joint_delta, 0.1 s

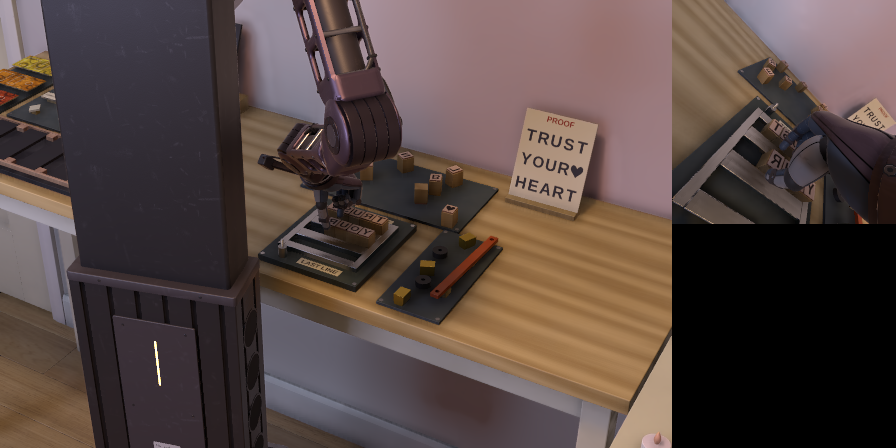R joints -43 29 -27 114 -41 -50 77, 169 -184 870, -1 -3 -100, 96 -28 0, 18, tips 13 18 105, 13 60 105, 5 37 61, -8 33 54, -18 33 49. Torso joints 898. Base. Camera -1359 -616 1858, 81 23 -53, 27 -96 -1

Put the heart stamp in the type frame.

R493530513534533491486503t500498500i500502500m500500501r500500501l501500500 B500500500
